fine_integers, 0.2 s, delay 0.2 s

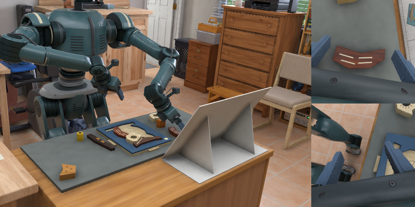R 315 5 149, -29 58 -76, 90 44 0, 73. L 550 184 52, 18 60 -78, 96 -28 0, 110. Base. Camera 1456 -781 633, -69 63 -35, 65 76 7
31507,539,14859,-13207,-21195,-4901,7318,55040,18420,5193,-21122,-15860,-7405,10985,0,0,0

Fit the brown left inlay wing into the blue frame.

31512,538,14863,-13205,-21196,-4902,7318,55043,18430,3479,-21130,-15921,-7491,10985,-4,-4,0
